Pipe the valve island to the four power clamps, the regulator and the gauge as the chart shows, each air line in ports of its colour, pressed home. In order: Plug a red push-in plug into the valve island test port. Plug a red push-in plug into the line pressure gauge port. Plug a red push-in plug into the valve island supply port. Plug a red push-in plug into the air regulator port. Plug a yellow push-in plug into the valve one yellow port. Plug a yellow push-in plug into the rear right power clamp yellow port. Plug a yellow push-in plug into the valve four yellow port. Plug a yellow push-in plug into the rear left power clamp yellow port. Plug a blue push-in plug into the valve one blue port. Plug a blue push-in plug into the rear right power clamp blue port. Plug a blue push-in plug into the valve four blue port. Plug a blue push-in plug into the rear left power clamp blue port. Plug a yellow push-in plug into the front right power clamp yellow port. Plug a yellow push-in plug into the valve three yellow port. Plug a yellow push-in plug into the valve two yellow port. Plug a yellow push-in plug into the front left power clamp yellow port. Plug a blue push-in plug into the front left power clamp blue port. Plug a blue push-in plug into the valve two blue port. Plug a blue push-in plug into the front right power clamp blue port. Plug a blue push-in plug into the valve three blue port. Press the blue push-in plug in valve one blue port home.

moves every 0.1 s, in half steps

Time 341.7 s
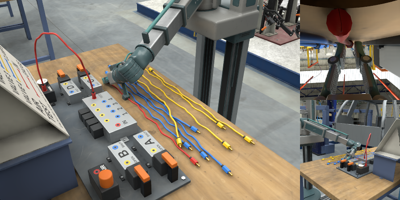C534 R451653521450553568419500441015e492616503

hold
hold
hold
hold
R502474489495500496500
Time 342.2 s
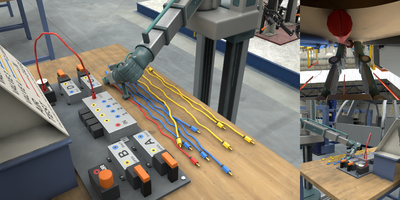C534 R451653521450553568419500441013e492616503

R505446475487500492500
R513416454477504484500
R518400436470508479500
R527406420462518475500
R536422412456528473500
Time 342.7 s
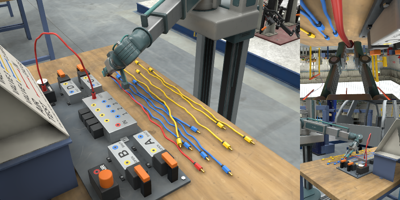C534 R454638512459568561417499444013e490596498

R543444412455536475500
R546460413456542476500
R548470416455544479500
R549476418455546482500
R552478418454548487500
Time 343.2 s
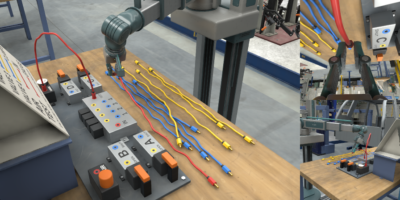C534 R463629494485589543405500469013e484578491

R552478418453548490500
R554480417452548493500
R555480419451548494500
R555480419450548499500
R556482421449548502500
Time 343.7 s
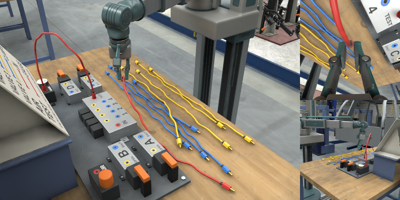C534 R474625478500599514400499502013e487569491

R556482418451548506500
R555484416451548508500
R548488412452548510500
R534496409451546513500
R511510400452546514500
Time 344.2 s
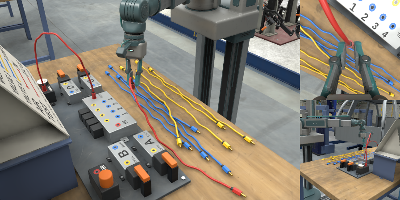C534 R484622460493598481406500535013e499568493

R484524391454544518500
R457536387458540516500
R439546392462534515500
R439552411470526512500
R450552435477516513500
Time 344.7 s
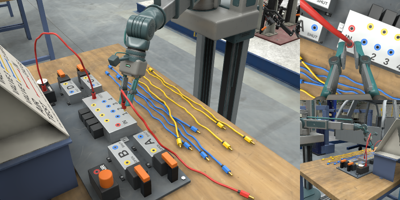C534 R477629439475588459419504558013e501578485

R469538460
R484524482493504504500
hold
hold
hold
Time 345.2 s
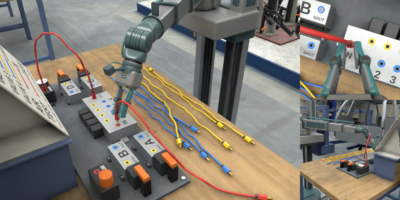C534 R473634434471584455421505561013e500584482

R500500500
hold
hold
R500506500501500502500
R503512501
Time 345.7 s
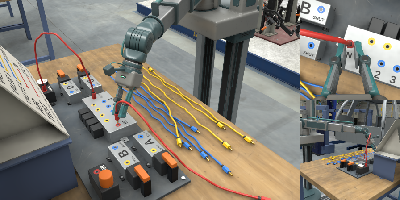C534 R473634434471584455421505561013e500584482

R503518501502500503500
R503520501
R500522500
R500524500
R500526500
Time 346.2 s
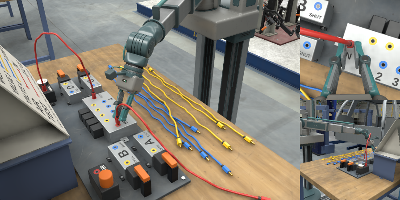C534 R474637434469584456421503561013e501587482

R500528500
R500524500
R500520500
R500510500
R500498500
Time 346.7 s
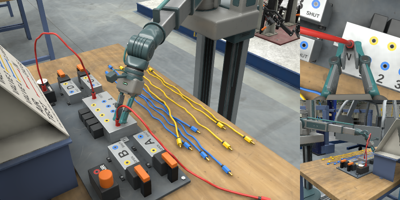C534 R474639434469584455421503561013e501590482

R500496500
hold
hold
R500496500500500500510
R500496500500500500506
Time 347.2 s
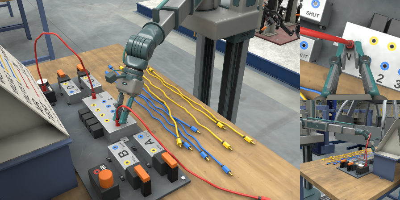C534 R473639434469585456421503561013e501589482

hold
R501498502
R502498503
R509476513
R520450527
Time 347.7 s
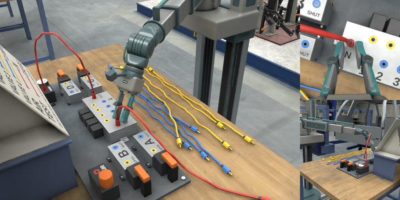C534 R474638435469585456421503561020e501588482

R537426550503498498500
R555418569510500493505
R580422579521504489500
R603432574530510483500
R620454527534524475500
